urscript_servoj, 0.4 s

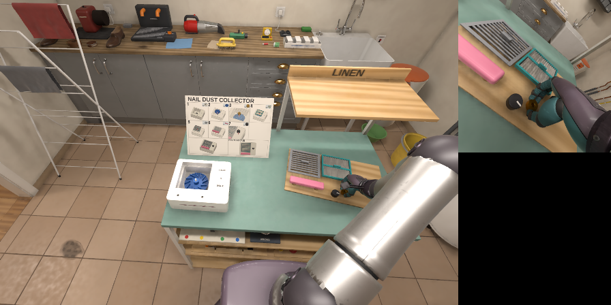R joints 47 63 2 89 -85 -21 50, 508 -340 24, 0 0 -100, 99 -12 0, 19, tips 15 31 124, 24 64 125, 6 64 125, -10 40 63, -21 39 57. Torso joints 805. Base. Camera 20 155 847, 64 3 -76, 4 -100 0
servoj([0.8244, 1.0967, 0.0348, 1.5565, -1.4844, -0.3670, 0.8787])
rq_move(205)
set_thumb([0.015, 0.031, 0.124])
set_index([0.024, 0.064, 0.125])
set_middle([0.006, 0.064, 0.125])
set_ring([-0.010, 0.040, 0.063])
set_little([-0.021, 0.039, 0.057])
set_torso([0.805])
set_base([0.000, 0.000, 0.0000])

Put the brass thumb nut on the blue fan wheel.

servoj([0.8229, 1.0860, 0.0328, 1.5626, -1.4938, -0.3681, 0.8907])
rq_move(244)
set_thumb([0.017, 0.049, 0.119])
set_index([0.022, 0.055, 0.122])
set_middle([0.006, 0.056, 0.122])
set_ring([-0.010, 0.040, 0.059])
set_little([-0.021, 0.039, 0.054])
